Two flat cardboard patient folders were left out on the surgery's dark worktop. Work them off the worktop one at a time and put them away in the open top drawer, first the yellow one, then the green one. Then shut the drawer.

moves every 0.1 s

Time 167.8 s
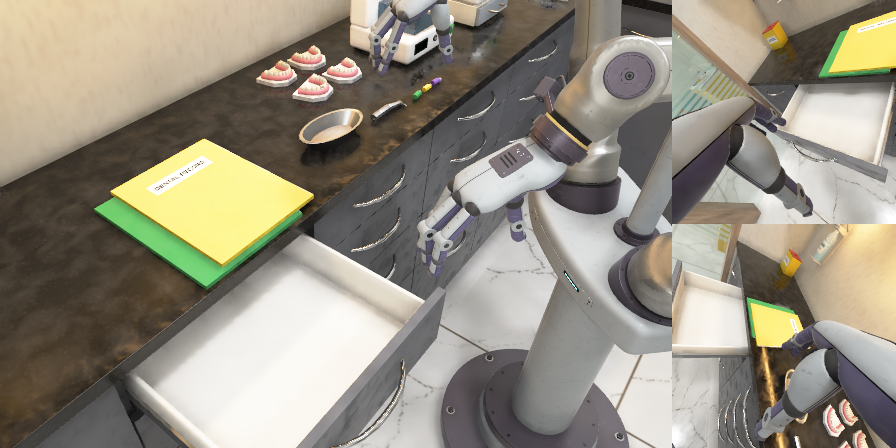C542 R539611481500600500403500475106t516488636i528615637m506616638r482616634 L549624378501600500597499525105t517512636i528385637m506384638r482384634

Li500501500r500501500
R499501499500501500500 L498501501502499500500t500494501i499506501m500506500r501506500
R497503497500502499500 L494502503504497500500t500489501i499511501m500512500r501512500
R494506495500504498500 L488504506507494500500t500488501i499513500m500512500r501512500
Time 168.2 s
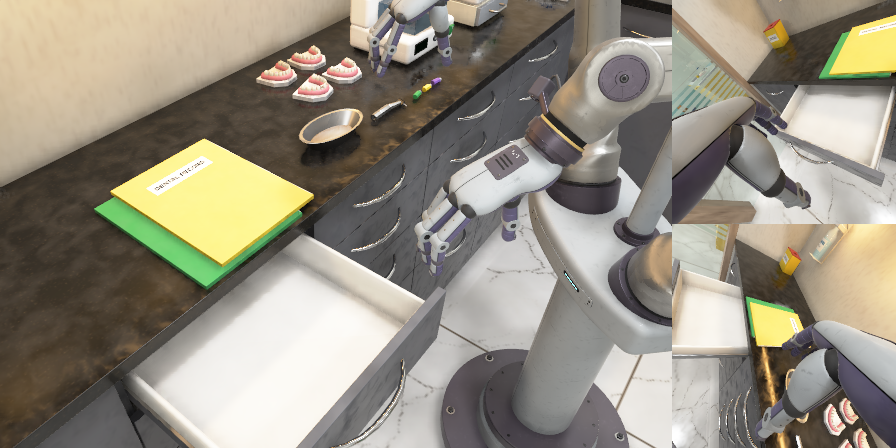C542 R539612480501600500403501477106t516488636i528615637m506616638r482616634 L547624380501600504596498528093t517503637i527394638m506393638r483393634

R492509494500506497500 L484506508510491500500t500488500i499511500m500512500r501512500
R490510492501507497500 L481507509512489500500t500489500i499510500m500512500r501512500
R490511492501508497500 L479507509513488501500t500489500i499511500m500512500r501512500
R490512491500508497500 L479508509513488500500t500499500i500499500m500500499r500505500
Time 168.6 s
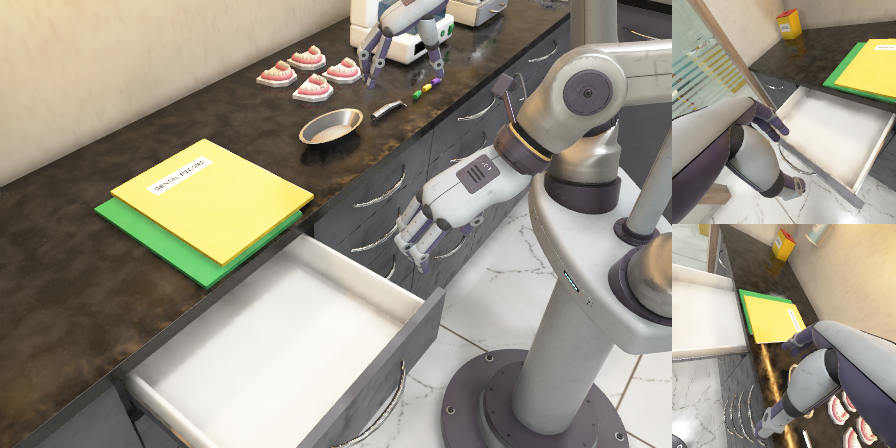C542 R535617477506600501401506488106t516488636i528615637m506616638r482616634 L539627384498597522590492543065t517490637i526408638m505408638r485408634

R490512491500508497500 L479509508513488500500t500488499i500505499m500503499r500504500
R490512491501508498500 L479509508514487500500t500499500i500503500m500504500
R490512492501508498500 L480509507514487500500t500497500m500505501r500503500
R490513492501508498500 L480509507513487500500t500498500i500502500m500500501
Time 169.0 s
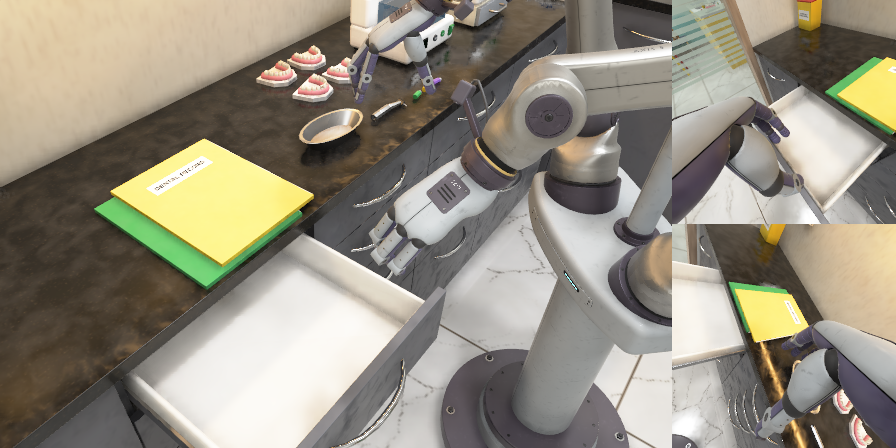C542 R530622473510600501400510501106t516488636i528615637m506616638r482616634 L529631388492591541580481557059t517486637i526410638m505411638r485411634

R491514492501508498500 L480509506512488500500t501482497i499510499m500503499
R491514491501508498500 L480510506513488499500t500499500i500502500m500502500
R490513491501508499500 L481511505513487499500
R491514492501508499500 L481511504512487499500
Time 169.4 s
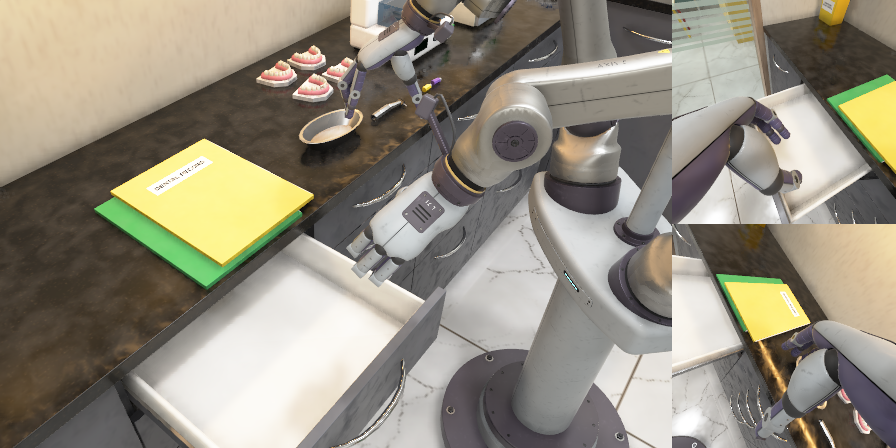C542 R527627470512599501401512512106t516488636i528615637m505616638r482616634 L522634391485583554569469565051t517481637i526414638m505412638r485411634

R491515492501508499500 L481511504512487499500
R491515493501508499500 L481512504513487499500
R491515493501508499500 L482511503513487499500t500501500
R491516493502509499500 L481513503512487498500
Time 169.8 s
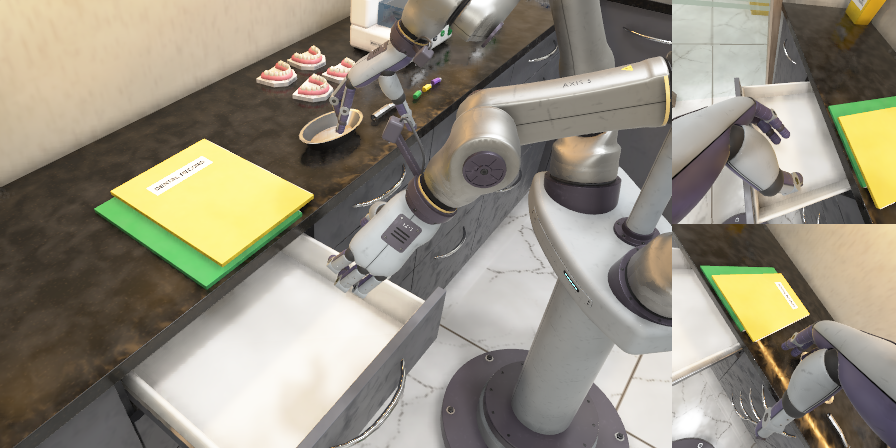C542 R522635466514599501404514526106t516488636i528615637m506616638r482616634 L512640393474570566553453571055t517484637i526413638m506412638r485411634

R492515493502508500500 L482513503512487498500
R491516493501508500500 L482513502512487498500
R492516493501508500500 L482512501512487499500
R492517493502508500500 L482515502512487498500
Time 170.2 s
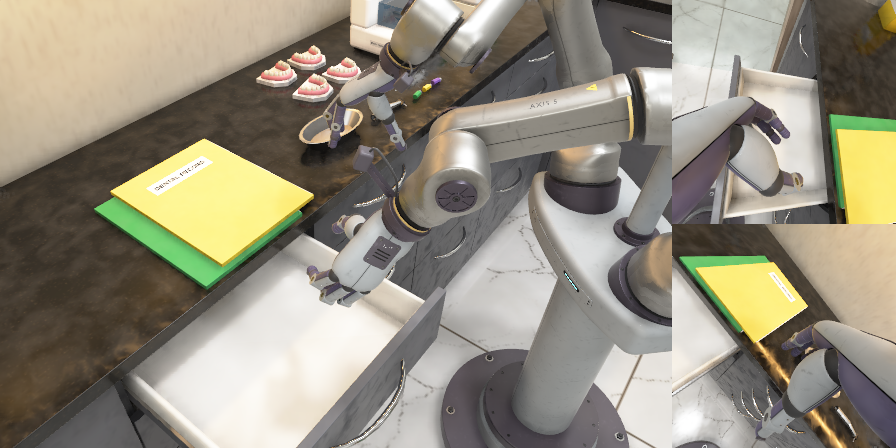C542 R519642463515599501408513538106t516488636i528615637m505616638r482616634 L503645395462558572537439570056t517485637i526413638m506412638r485411634

R492517493502508500500 L483515502512487498500
R492517494502508500500 L482515501512487498500
R493517494502508501500 L483515501512487498500
R493518494502508502500 L482516501512487497500
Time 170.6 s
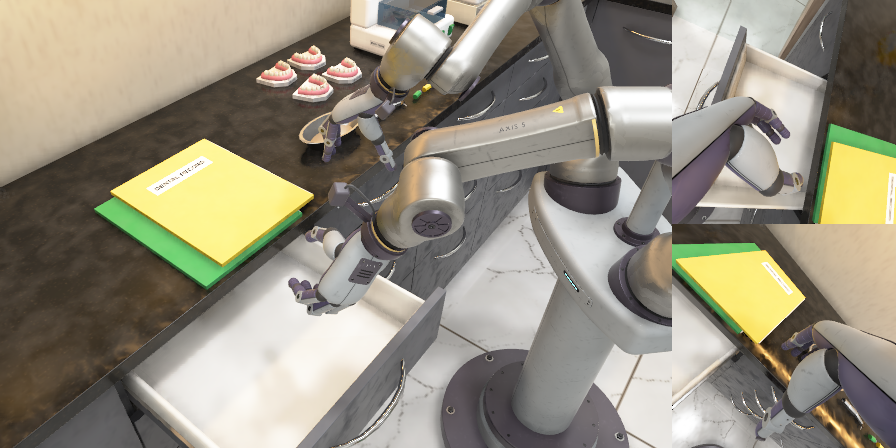C542 R515649460514599502414511550106t516488636i528615637m505616638r482616634 L495651395449546572521425563056t517485637i526413638m506412638r485411634

R493518494502508501500 L482517501512487497500
R493518495502508501500 L482517502512487497500
R494517496502508502500 L483517502512487497500
R495514496501506501500 L482518502512487497500
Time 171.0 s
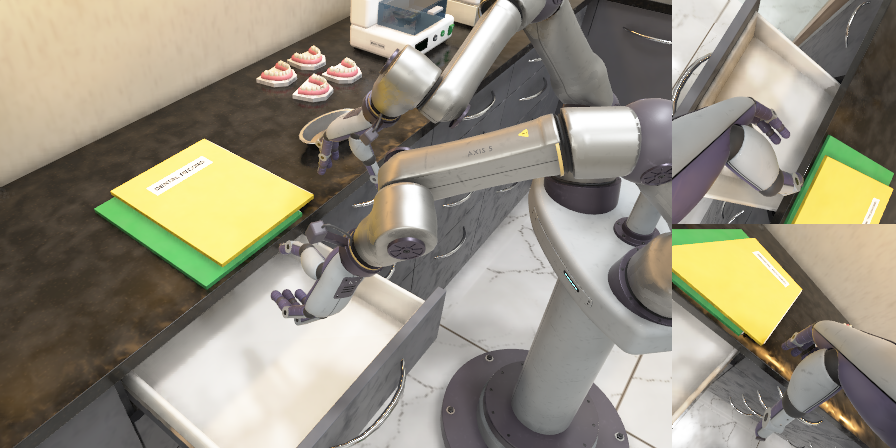C542 R513657458512599504420508560106t516488636i528615637m506616638r482616634 L486659396437536569506414551056t517485637i526413638m506412638r485411634

R496510496501504501500 L482518502512487497500
R498505498 L482519502512487497500
R500502499 L482520502512487497500
L482520503512487497500
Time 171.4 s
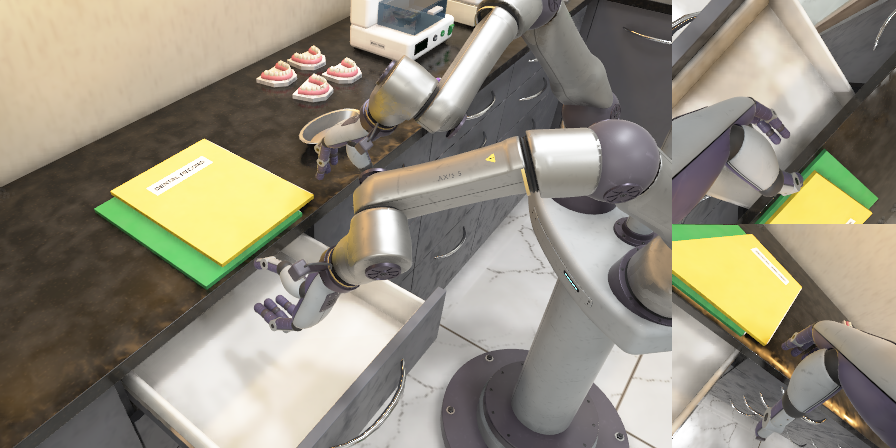C542 R512659458512599504422507562106t516488636i528615637m505616638r482616634 L478667397425527561493406534056t517485637i526413638m505412638r485411634

L482520504512487497500
L482520504511487497500
L483520503511488497500
L487516502509490497500
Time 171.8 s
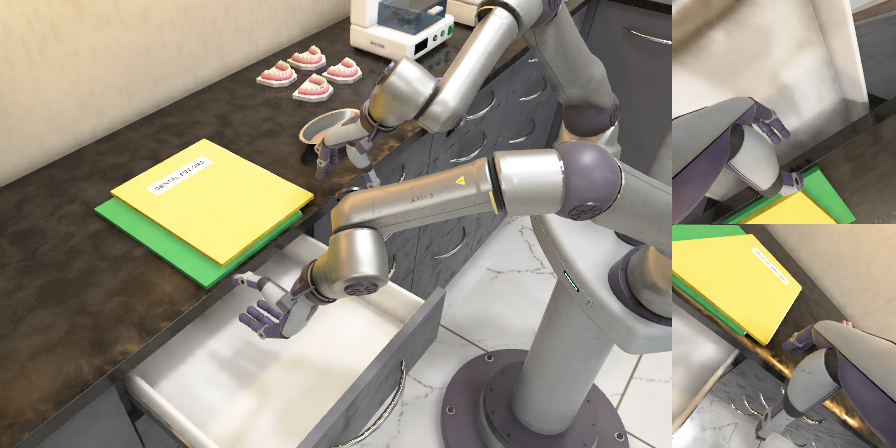C542 R512659458512599504422507562106t516488636i528615637m505616638r482616634 L470675398416522550484403515056t517485637i526413638m506412638r485411634

L491511501506493498500
L495506501503496499500
hold
hold
hold
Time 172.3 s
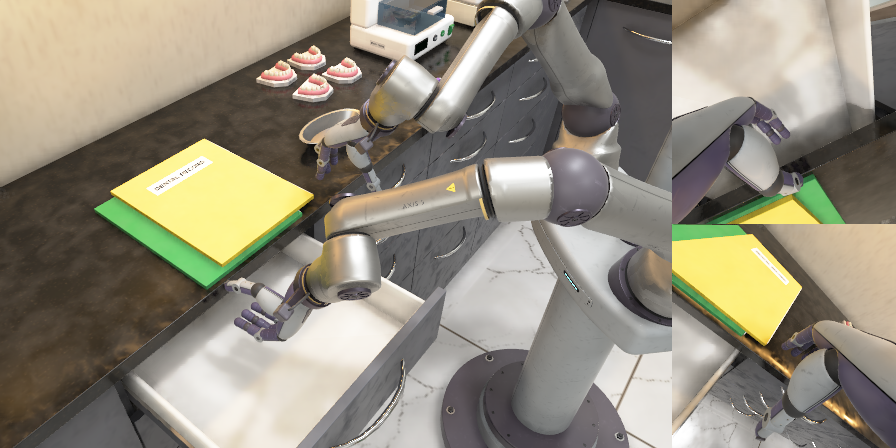C542 R512659458512599504422507562106t516488636i528615637m505616638r482616634 L468677398414521546482402510056t517485637i526413638m505412638r485411634

R497505500 L493499507
R493511500 L485499514
R491514500 L480500518
R492513499 L479500519
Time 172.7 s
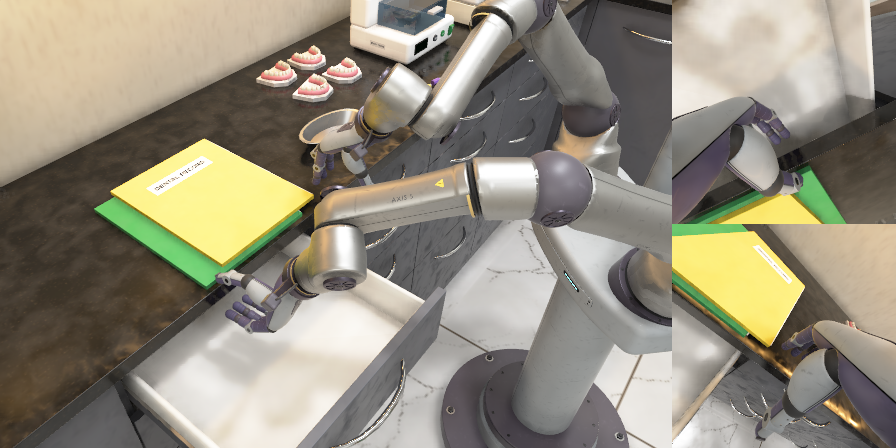C542 R510662458512599504422507562106t516488636i528615637m505616638r482616634 L463677402414521546481402510056t517485637i526413638m505412638r485411634

R492512499 L482501518501500500500
R492509497 L487501516
R492505495 L494503513
R494502494 L501503511
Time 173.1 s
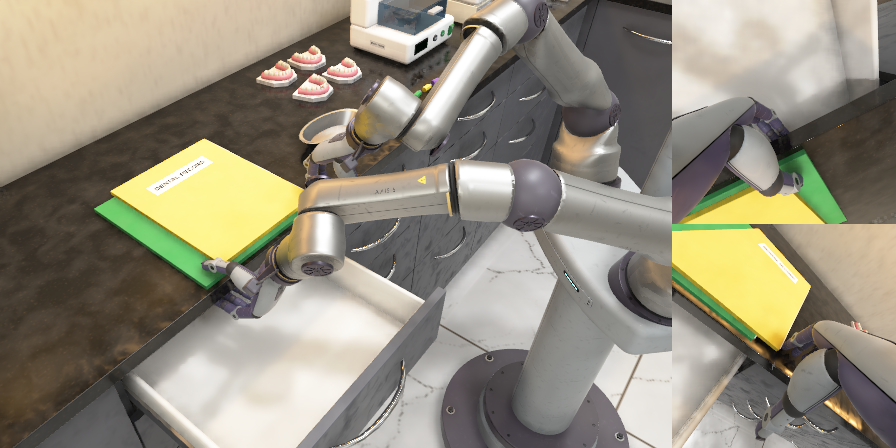C542 R506667456512599504422507562106t516488636i528615637m505616638r482616634 L456678410414521547481402510056t517485637i526413638m506412638r485411634

R495501494 L505502509
R496500494 L506500507
R500495493500500500500 L507496503
R505491491 L509493498t494499500
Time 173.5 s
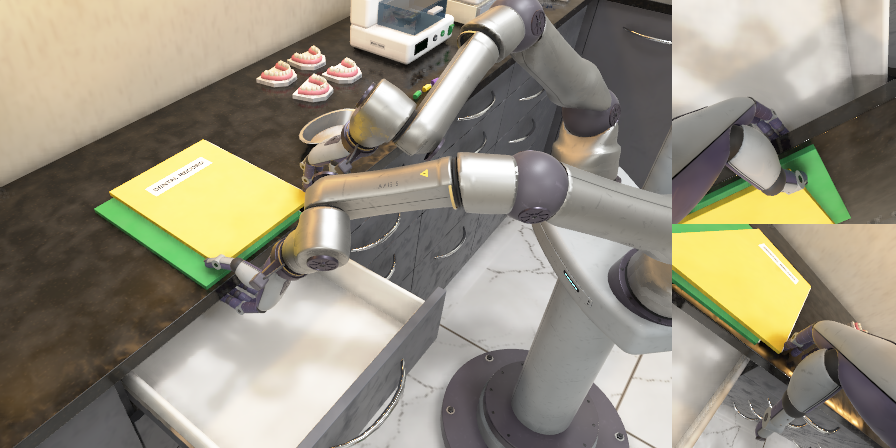C542 R505666454512599504423507563106t516488636i528614638m505616638r482616634 L458677412414521546481402509056t523485637i526413638m506412638r485411634

R511493488 L514494492t491499500
R515497484 L518498489t489499499
R518498482i500502499 L519500487t488499499
R517499484 L519501488t487500499
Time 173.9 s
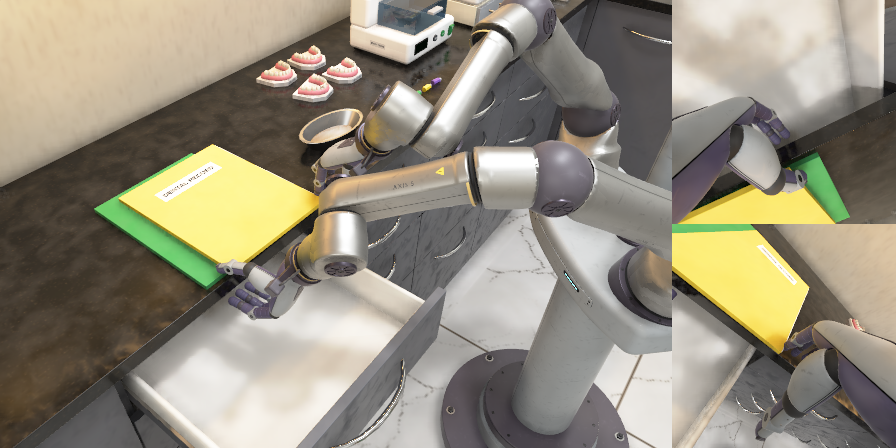C542 R510665450513599504423507564106t516488636i528614638m505616638r482616634 L464675407414521546481402509055t523484637i526413638m505412638r485411634

R513502486 L516504491t487500499
R509504491 L510507494t487500499
R508504500 L501506493t486500499
R509501506 L495504491
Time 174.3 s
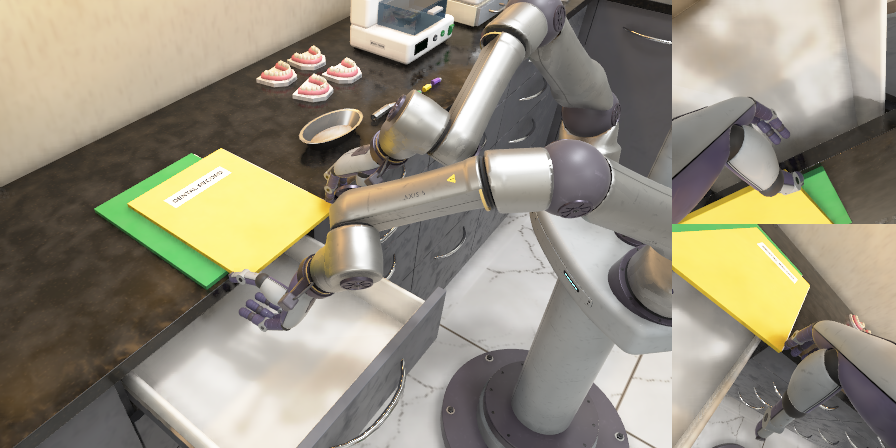C542 R516666446512599504423507564106t516488636i528615637m505616638r482616634 L469677403414521546481402509055t518484637i526413638m505412638r485411634

R506500506 L495502493t491501499
Lt498501499
Ri500499501 Lt507501501
Lt509500501
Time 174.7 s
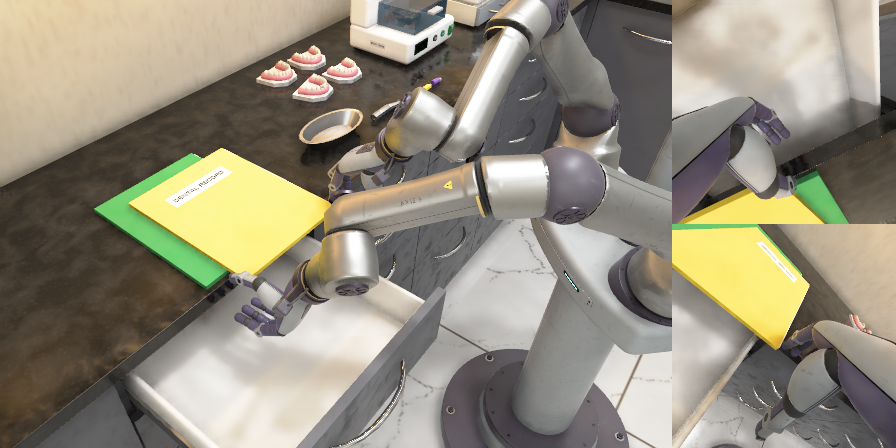C542 R518666448512599504422507562106t516488636i528616637m505616638r482616634 L467678401414521547481402510056t509485636i526413638m506412638r485411634

R501499501 L500499500t507497501i500503500m500503500r500503500
R504493505 L500495501500503500500t503495500i500505500m500505500r500505500
R508486509 L499490502500506500500t502495500i500505500m500505500r500505500
R513475511 L499484502500510500500t501496500i499505500m500505500r500505500
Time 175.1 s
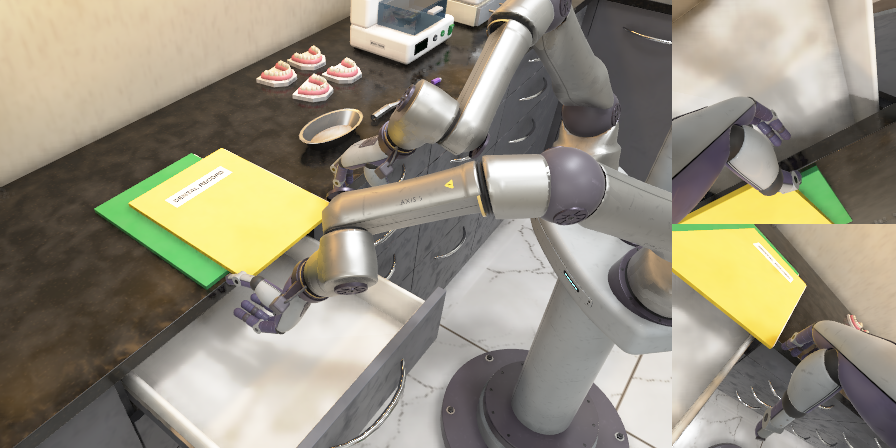C542 R520663450512599504422507562106t516488636i528615637m506616638r482616634 L467675401416521550482402510047t516481637i525417638m506417638r485416634

R516467510 L500482505500512500500t501496500i499506500m500505500r500505500
R517462505 L507487514500509500500t500496500i499506500m500505500r500505500
R516463500 L513494522t500496500i499506500m500505500r500505500
R513471498 L517497525500501501500t500496500i499506500m500505500r500505500
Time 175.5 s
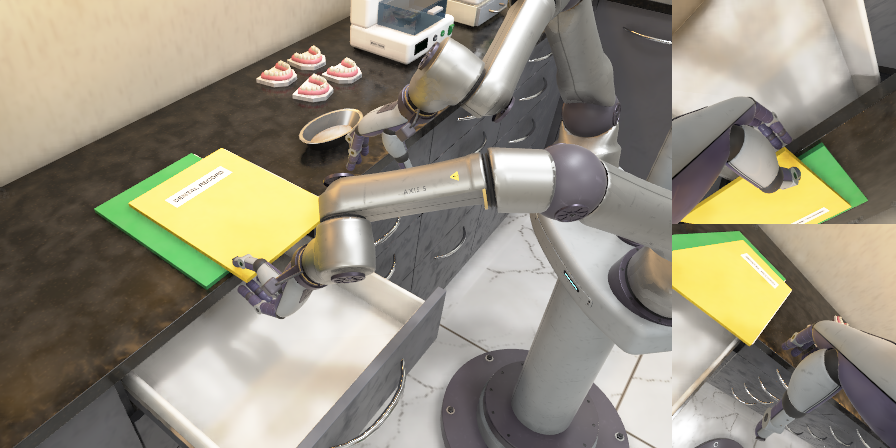C542 R527648453512599504422507562106t516488636i528615637m505616638r482616634 L470670407423521560483402513036t517476637i525425638m505423638r486422634

R508481498 L517500524t500496500i499506500m500505500r500505500
R504490499 L515500521t500496500i499506500m500505500r500505500
L512500516t500496500i499506500m500505500r500505500
L507500510t500495500i499506500m500505500r500505500
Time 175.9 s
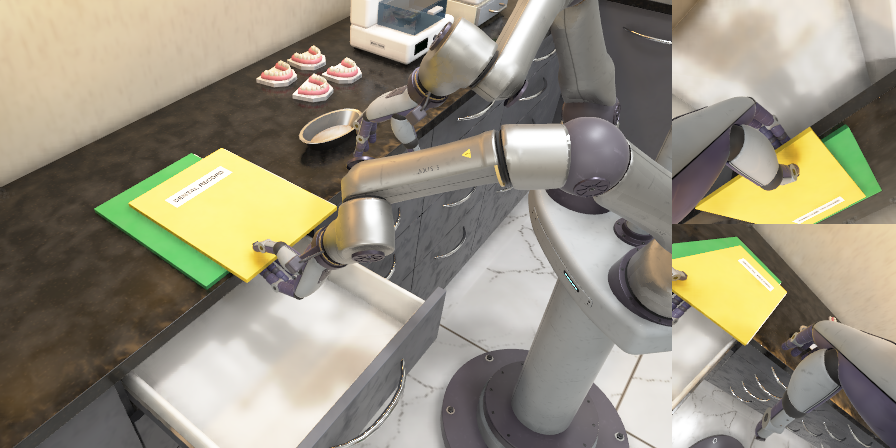C542 R529643452512599504422507562106t516488636i528615637m505616638r482616634 L477670417423520560484402513024t517472637i524432638m505430638r486429634

Lt500495500i499506500m500505500r500505500
Lt500495500i499506500m500505500r500505500
Lt500495500i499506500m500505500r500505500
Lt500495500i500502500m500505500r500505500
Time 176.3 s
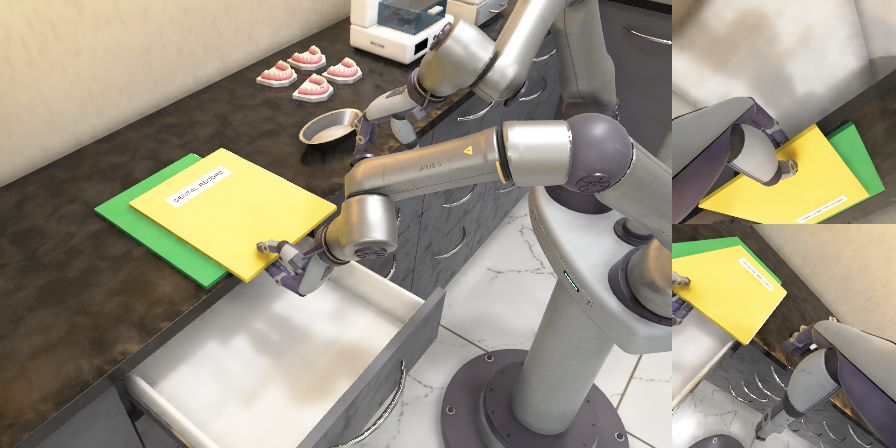C542 R529643452512599504422507562106t516488636i528615637m505616638r482616634 L477670417423521560484402513011t517465637i523439639m506436638r487435634

Lt500495500m500505500r500505500
Lt500495500i500500499m500506500r500505500
Lt500493498i499507498m500502499r501507500
Lt502478491i499516494m500506496r500504498
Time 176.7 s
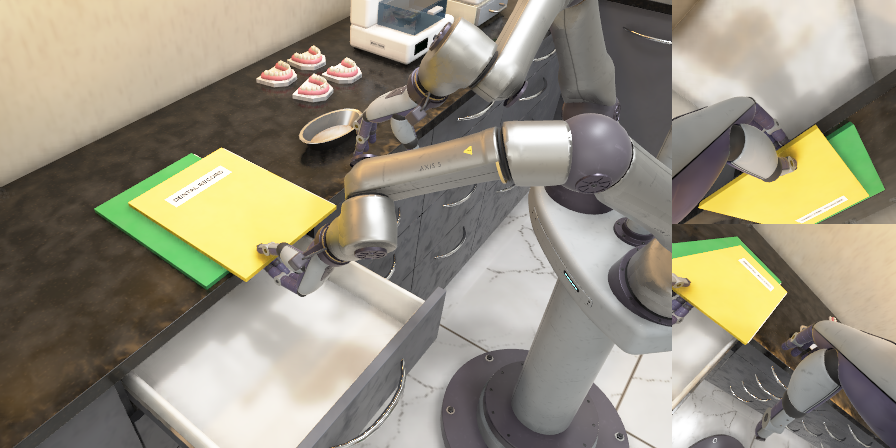C542 R529643452512599504422507562106t516488636i528615637m505616638r482616634 L477670417423521560484402513006t517463637i523440638m505440639r487440635

Lt504464482i498523489m500510493r501507497
Lt505459479i498525488m500511494r501508496
Lm500512494r501507497
L501499499
L504494496501500500500i498525487
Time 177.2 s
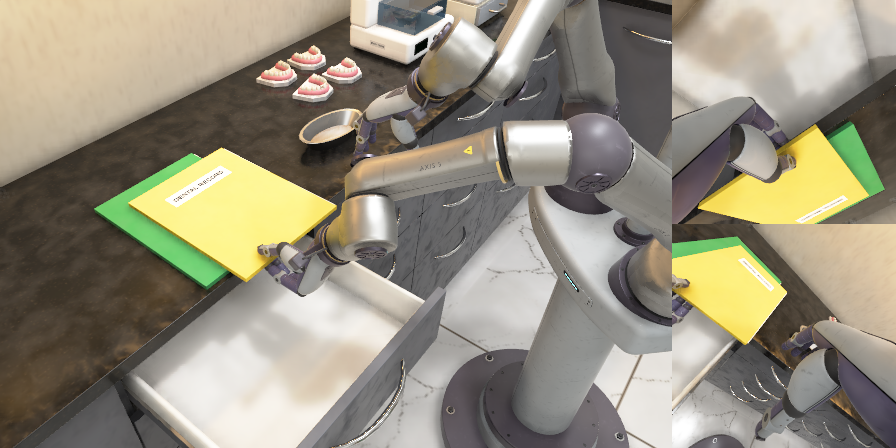C542 R529643452512599504422507562106t516488636i528615637m505616638r482616634 L477670417423520560484402513002t517461636i523442638m506441638r487441634

L508487493501500501500
L512479488
L514471484501500499500
L517464479500500498500
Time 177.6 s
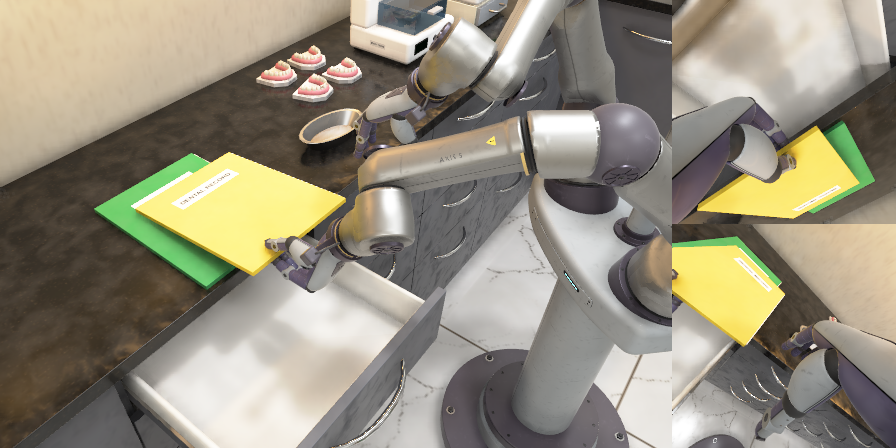C542 R529643452512599504422507562106t516488636i528615637m506616638r482616634 L482661412423519560485402512002t517461637i523443638m505442637r488442634

L519459477499501497500
L519457476499501497500
L519458474499501497500
L522463468499500497500t505458478i498523489m500509495
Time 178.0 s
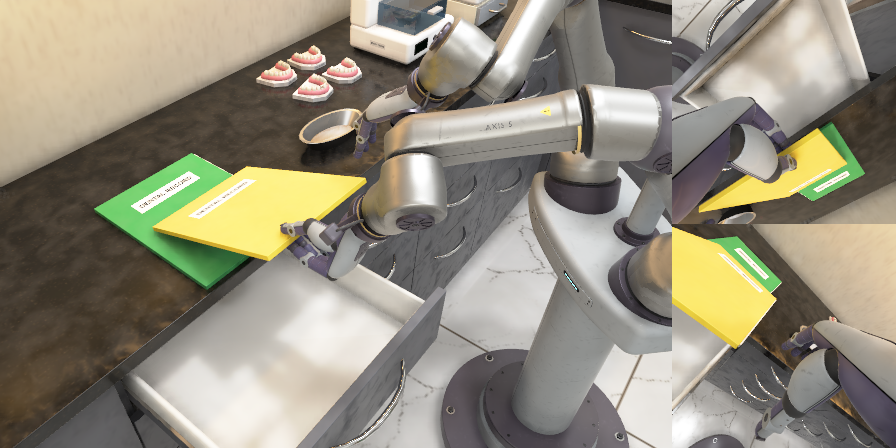C542 R529643452512599504422507562106t516488636i528615637m505616638r482616634 L491643402424524561480403514002t517462637i523444637m505443637r488443633

L524468462498500496500
L523472461498501495500
L523474461498501495500
L524476459497501495500
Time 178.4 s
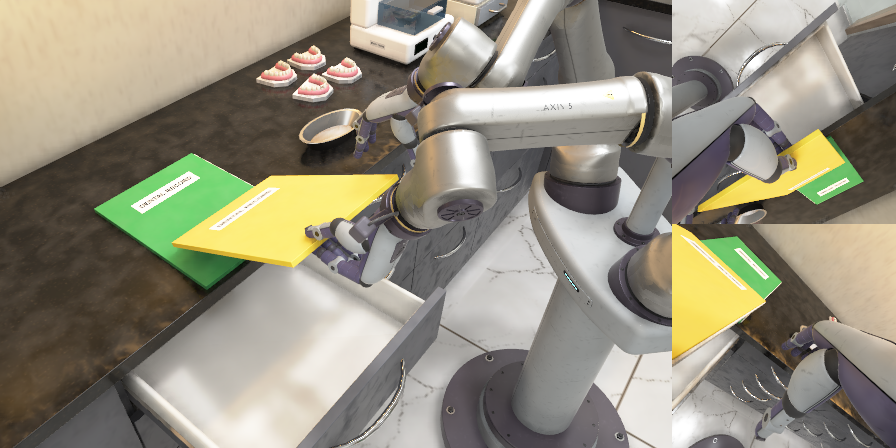C542 R529643452512599504422507562106t516488636i528615637m505616638r482616634 L502631385427532560474405518002t517462637i523444638m506443637r488443633

L524479459496501495500
L520484463496501495500
L516488469497500496500
L512493478498500497500
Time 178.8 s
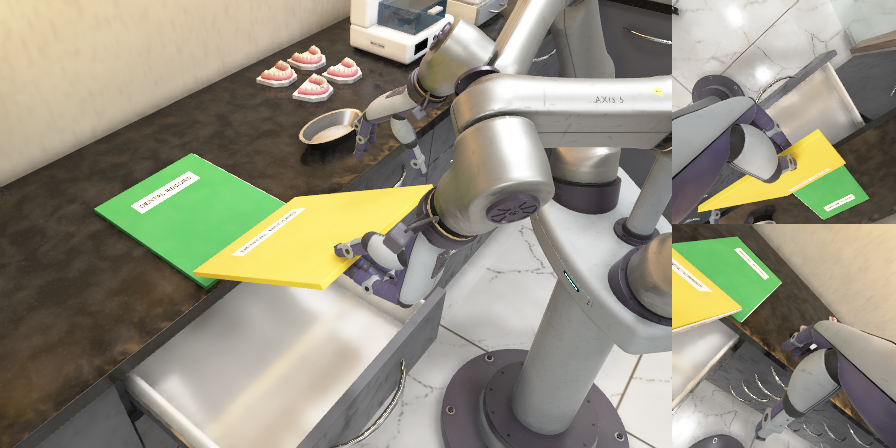C542 R529643452512599504422507562106t516488636i528615637m505616638r482616634 L510624370430540559467408524002t517462637i523444638m506443637r488443633

L508495485499500498500
L503498493
L501499497
hold
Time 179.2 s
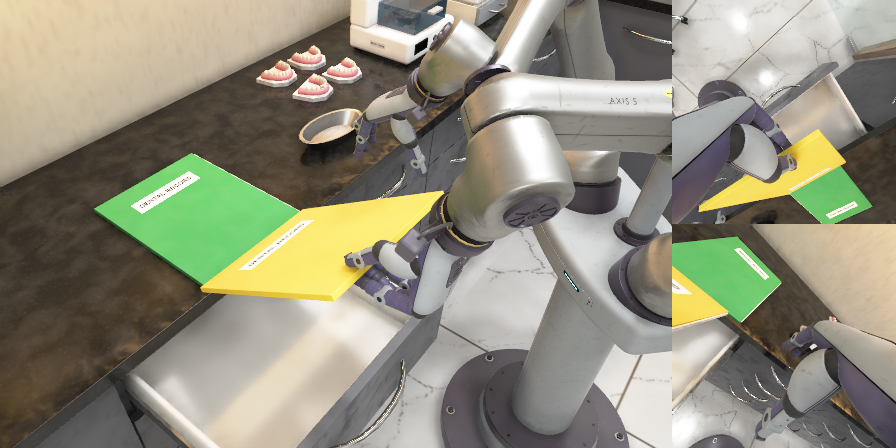C542 R529643452512599504422507562106t516488636i528615637m505616638r482616634 L513623365431543558465410525002t517462637i523444638m505443637r488443633

hold
L499508501
L498518502
L498529502500499500500t506457477i498522489m500508496r500504498
